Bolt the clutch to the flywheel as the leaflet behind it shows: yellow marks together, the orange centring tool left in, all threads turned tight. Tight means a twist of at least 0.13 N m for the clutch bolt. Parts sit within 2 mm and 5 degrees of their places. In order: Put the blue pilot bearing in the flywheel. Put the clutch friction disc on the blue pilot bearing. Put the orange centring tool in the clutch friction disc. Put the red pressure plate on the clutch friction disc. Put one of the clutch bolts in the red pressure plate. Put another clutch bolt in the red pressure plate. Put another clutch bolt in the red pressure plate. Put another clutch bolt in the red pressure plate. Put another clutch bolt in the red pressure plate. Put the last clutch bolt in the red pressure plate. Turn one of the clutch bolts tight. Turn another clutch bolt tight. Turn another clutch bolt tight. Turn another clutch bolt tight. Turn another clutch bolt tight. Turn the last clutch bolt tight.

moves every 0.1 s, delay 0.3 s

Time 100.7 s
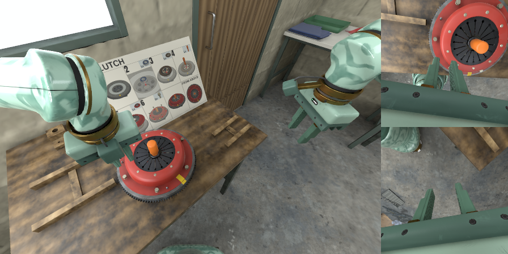C550 R572581313500600500494500600040e627539268 L454581298497600506586499551020e382530284 E500550

L461500522498500499500
L470500516
L481500511499500500500
L491500505
hold
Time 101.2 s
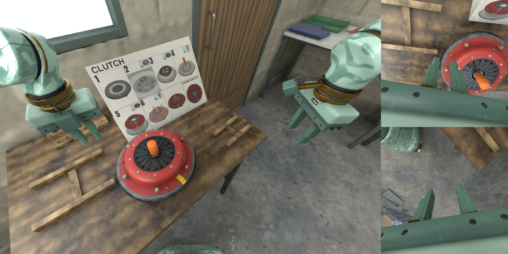C550 R572581313500600500494500600040e627539268 L430581311500600501586499551020e371535270 E500550

hold
hold
B500499502
B500495511
B500489524
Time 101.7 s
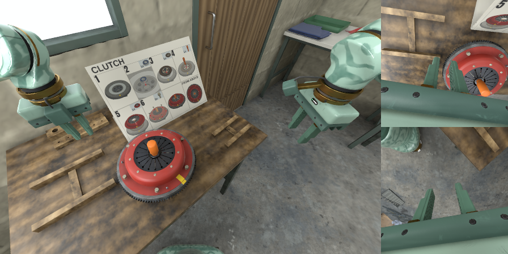C550 R572581313500600500494500600040e627539268 L427581313500600500586500551020e370535269 E500550

B500482537
B500477549
B500472560
B500468568
B500465574
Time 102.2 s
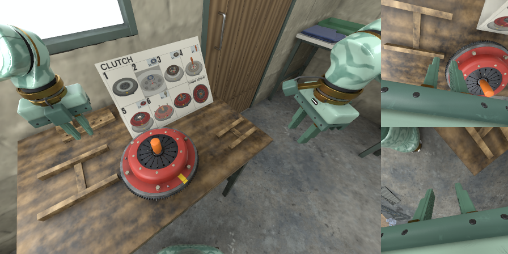C550 R572581313500600500494500600040e627539268 L427581313500600500586500551020e370535269 E500550

B501463579
B501462580
B501462580
B501464577
B501467572
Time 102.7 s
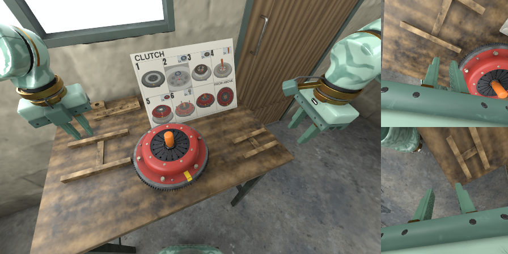C550 R572581313500600500494500600040e627539268 L427581313500600500586500551020e370535269 E500550

B500470564
B500474554
B500479544
B500485532
B500492518
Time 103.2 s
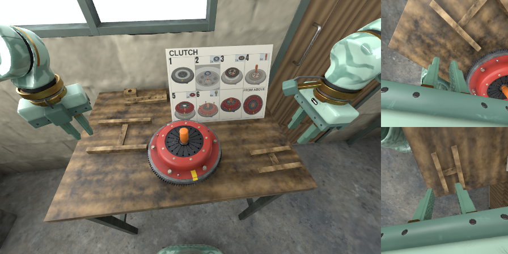C550 R572581313500600500494500600040e627539268 L427581313500600500586500551020e370535269 E500550

hold
hold
hold
hold
R488505509500504500477 L515506494500496500497
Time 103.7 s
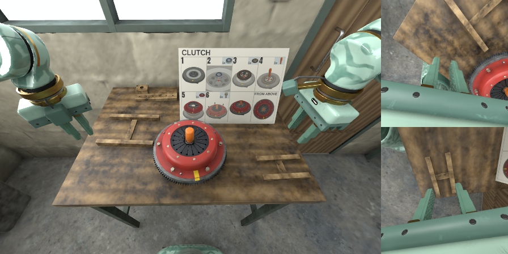C550 R572581313500600500494500600040e627539268 L427581313500600500586500551020e371535269 E500550

R474510519500508500500 L531512488500492500500
R462515528500511500500 L545519484500488500500
R456517533500513500500 L552521481500486500500
R452519534500514500500 L557522479500485500500
R451520535501514500500 L558522478500485500500
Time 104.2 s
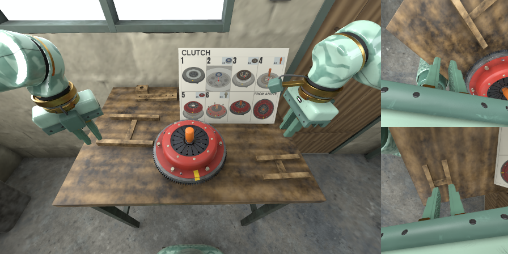C550 R563584320500600500503500600017e620541278 L438585309500600500580500559017e375536276 E500550

R452519536501514500500 L557522479500485500500
R451519536501515501500 L556522479500485499500
R452519535501515501500 L550520481500486499500
R453519534502514500500 L543517483500488499500
R458516530502512500500 L530515489500492499500
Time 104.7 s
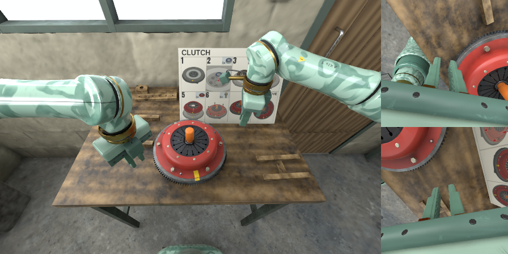C550 R538594338500600499529501596017e596548297 L467597299499600500562500579017e396538296 E500550

R464514526502510500500 L519515493500494499500
R475514519501508501500 L509510497
R485514511501506501500
R493509505
hold
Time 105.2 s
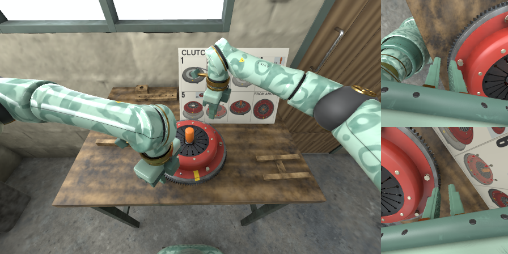C550 R519603353500600499547501588017e572552305 L481605293500600500550500587017e411542303 E500550

L500500499
hold
R500501499
R497504499 L502504500
R494507499501500499500 L503508500
R493508499 L503510500
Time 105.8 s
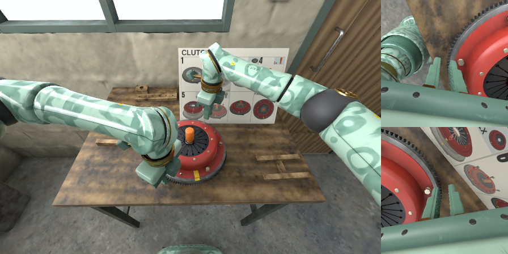C550 R517605354500600500550500587017e569553305 L481605293500600500550500587017e411543303 E500550

R495507498500500500500 L503508500
R495505495 L505505503500500500500
R496502492e503497500 L505502507
R505500489e514494500 L495500511
R515500487 L485500512
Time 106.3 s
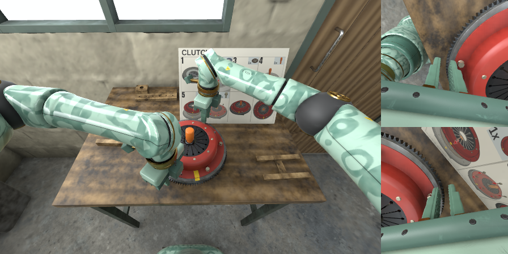C550 R514609353500600500550500587017e567555305 L483609294500600500550500587017e413546303 E500550

R516499492 L483499508
R508498501 L491498498
R495498510 L505498490
R484499511 L515499488
R484500503 L516500496
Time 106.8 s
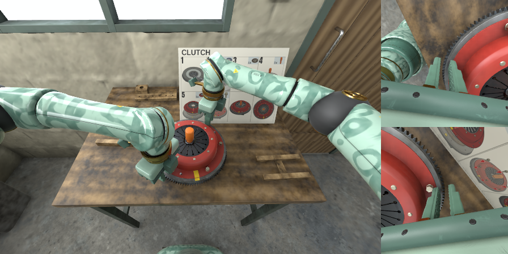C550 R519609351500600501550499587017e574553304 L479609296500600500550500587017e408546302 E500550

R491500493 L509501506
R505501487 L496501511e493504497
R515500486 L485500513e481505492
R516500492 L483500508
R508499501 L490499499
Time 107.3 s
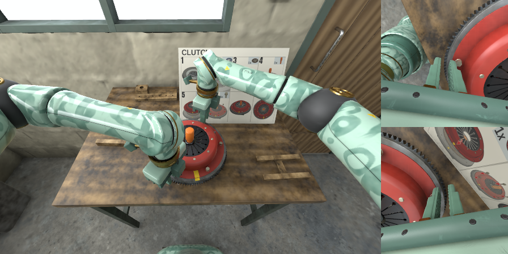C550 R514609352500600502550498587015e569553305 L483609295500600499550501587015e413546303 E500550

R495498510 L504499490
R485499511 L515499488
R484500503 L516500496
R491501493 L509500506
R505501487 L495500511
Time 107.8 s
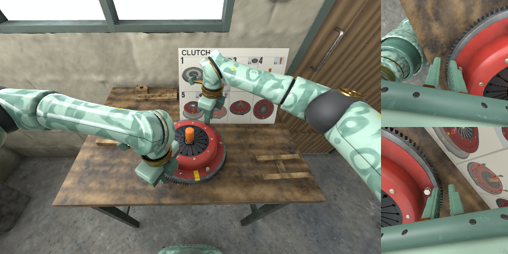C550 R516609354500600500550500587017e569552305 L482609294500600500550500587017e411547303 E500550

R516500486 L485500513
R516500491 L483499508
R508499501 L490498499
R495499510 L504498490
R485499511 L515500488
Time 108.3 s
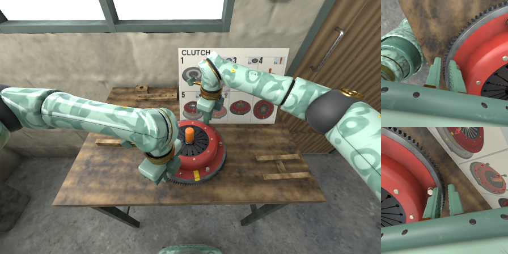C550 R518609351500600501550499587017e574553304 L479610297500600499550501587017e408547302 E500550

R484500503 L516501496
R491500494 L509501506
R505501488 L495500511
R516500486 L485500513
R516500491 L483499508
